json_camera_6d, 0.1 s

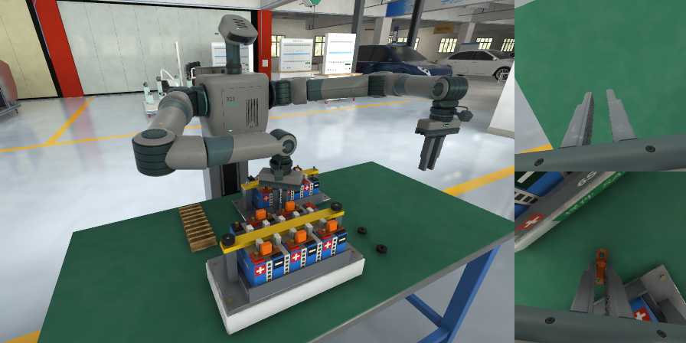R 76 151 837, 2 91 42, -95 -11 29, 13. L 593 -19 875, 2 91 42, -97 12 -22, 21. Base. Camera 538, -2 -91 -42
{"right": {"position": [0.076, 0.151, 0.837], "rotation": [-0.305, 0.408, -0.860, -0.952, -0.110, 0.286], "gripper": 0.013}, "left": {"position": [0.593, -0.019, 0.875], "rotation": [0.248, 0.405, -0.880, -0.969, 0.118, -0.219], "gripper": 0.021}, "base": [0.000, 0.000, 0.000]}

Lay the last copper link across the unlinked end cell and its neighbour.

{"right": {"position": [0.088, 0.096, 0.828], "rotation": [-0.435, 0.388, -0.813, -0.900, -0.166, 0.402], "gripper": 0.000}, "left": {"position": [0.593, -0.019, 0.876], "rotation": [0.248, 0.405, -0.880, -0.969, 0.120, -0.218], "gripper": 0.022}, "base": [0.000, 0.000, 0.000]}
